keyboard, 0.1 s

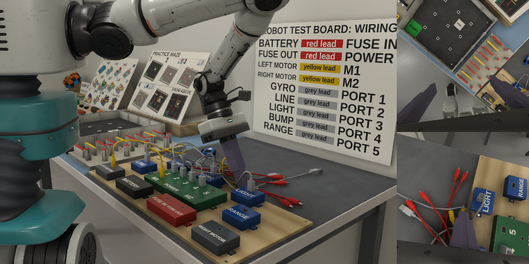R 106 338 820, 31 90 -31, -71 -1 -71, 0. L -353 33 1164, 0 100 0, 100 0 -4, 128. Base. Camera 364, 0 25 97, 100 0 0

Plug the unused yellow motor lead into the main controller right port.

R> r4 s1 z17
